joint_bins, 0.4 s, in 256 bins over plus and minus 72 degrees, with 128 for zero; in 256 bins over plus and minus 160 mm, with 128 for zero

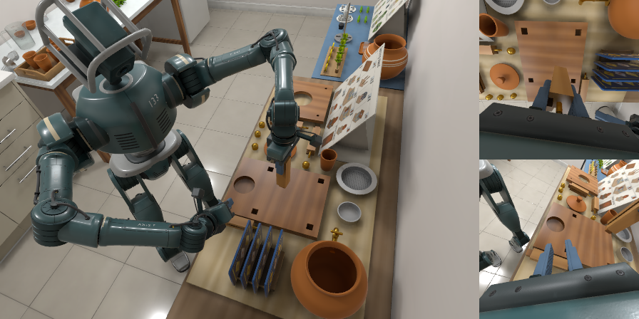R joints 103 16 -119 79 -12 58 48, 430 68 170, -43 69 -59, 50 72 48, 24. L joints 121 48 -113 94 -70 89 62, 480 258 243, 0 0 -100, 34 -94 0, 32. Torso joints 388. Base. Camera 869 -126 955, -54 33 -78, 61 78 -9

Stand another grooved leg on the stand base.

146 115 115 148 96 110 121 55 127 136 122 122 124 126 174 1 128 128 128 128
